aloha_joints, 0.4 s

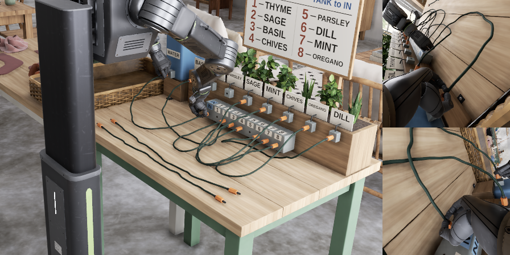R joints 59 0 -107 57 55 -33 -22, 508 86 28, 39 -25 -89, 1 96 -26, 0, tips 15 32 90, 16 46 91, 5 38 53, -9 36 47, -18 35 42. L joints 48 58 -70 70 100 -51 -100, 527 380 106, 32 24 -92, 0 97 26, 0, tips 15 -32 90, 16 -46 91, 5 -38 52, -9 -37 46, -18 -35 42. Torso joints 893. Base. Camera -812 -1364 826, 60 69 -39, 76 -64 4
[0.836, 1.004, -1.215, 1.226, 1.738, -0.882, -1.742, 0.00, 0.015, -0.032, 0.090, 0.016, -0.046, 0.091, 0.005, -0.038, 0.052, -0.009, -0.037, 0.046, -0.018, -0.035, 0.042, 1.031, 0.001, -1.874, 0.999, 0.962, -0.569, -0.380, 0.00, 0.015, 0.032, 0.090, 0.016, 0.046, 0.091, 0.005, 0.038, 0.053, -0.009, 0.036, 0.047, -0.018, 0.035, 0.042, 0.893, 0.000, 0.000, 0.000]

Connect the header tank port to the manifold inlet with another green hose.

[0.863, 0.952, -1.212, 1.147, 1.733, -0.908, -1.765, 0.00, 0.019, -0.054, 0.074, 0.021, -0.026, 0.075, 0.005, -0.038, 0.053, -0.009, -0.037, 0.046, -0.018, -0.034, 0.043, 1.045, -0.020, -1.922, 0.955, 0.929, -0.508, -0.367, 0.00, 0.018, 0.053, 0.075, 0.020, 0.027, 0.076, 0.005, 0.038, 0.053, -0.009, 0.036, 0.047, -0.018, 0.034, 0.043, 0.893, 0.000, 0.000, 0.000]
